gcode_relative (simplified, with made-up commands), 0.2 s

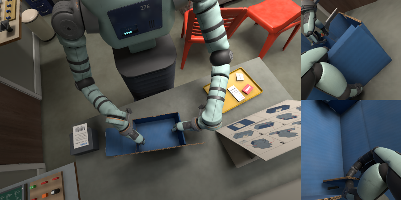R 450 -153 51, 18 -17 -97, 76 65 3, 0, tips 11 30 91, 17 42 92, 5 39 52. L 435 65 18, -1 -16 -99, 10 98 -16, 18, tips 12 -25 104, 17 -55 105, 3 -57 104. Base. Camera 555 -33 803, -38 -1 -93, 25 96 -11

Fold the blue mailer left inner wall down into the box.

T2 G91 G1 X0.6 Y0.5 Z1.1 A0.8 B0.1 C-0.3 S3.3
